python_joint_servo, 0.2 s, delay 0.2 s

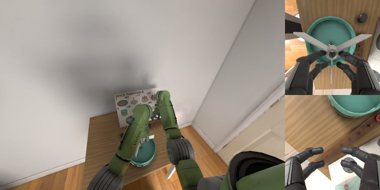R joints 6 3 70 37 124 142 59, 560 -246 119, 0 0 -100, 50 87 0, 40, tips 18 -28 131, 18 28 130, -18 27 130, -18 -28 130. L joints -39 -3 73 48 104 165 -32, 429 -85 151, 0 1 -100, 100 7 0, 27, tips 18 21 147, 18 -22 147, -18 -19 146, -18 19 146. Torso joints 747. Base. Camera 118 -20 757, 77 -16 -61, -20 -98 0
right.servo_j([0.099, 0.057, 1.220, 0.644, 2.172, 2.481, 1.021])
right.gripper.move(0.040)
right.move_thumb(0.018, -0.028, 0.131)
right.move_index(0.018, 0.028, 0.130)
right.move_middle(-0.018, 0.027, 0.130)
right.move_ring(-0.018, -0.028, 0.130)
left.servo_j([-0.685, -0.054, 1.271, 0.846, 1.819, 2.881, -0.566])
left.gripper.move(0.027)
left.move_thumb(0.018, 0.021, 0.147)
left.move_index(0.018, -0.022, 0.147)
left.move_middle(-0.018, -0.019, 0.146)
left.move_ring(-0.018, 0.019, 0.146)
torso.move(0.747)
base.move(0.000, 0.000, 0.000)

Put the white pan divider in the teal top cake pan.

right.move_thumb(0.019, -0.028, 0.131)
right.move_index(0.018, 0.028, 0.131)
right.move_middle(-0.018, 0.028, 0.130)
left.servo_j([-0.712, -0.046, 1.237, 0.876, 1.827, 2.882, -0.527])
left.gripper.move(0.011)
left.move_thumb(0.018, 0.016, 0.146)
left.move_index(0.018, -0.017, 0.146)
left.move_middle(-0.018, -0.016, 0.146)
left.move_ring(-0.018, 0.017, 0.145)
